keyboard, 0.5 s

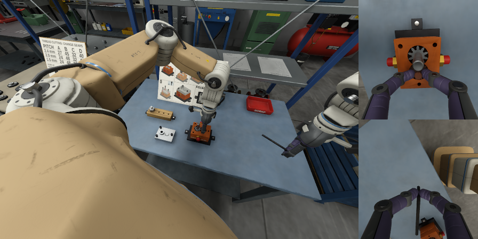R 387 407 177, 0 100 -4, -75 -3 -66, 0, tips 0 -7 146, 0 8 145. L 126 522 354, 0 100 0, 27 0 96, 9, tips 0 13 145, 0 -13 145. Base. Head 46 51. Camera 600, 0 78 62, 100 0 0

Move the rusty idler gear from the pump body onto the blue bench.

L> d1 r4 x9 thumb 0 -6 -3 index 0 8 -4
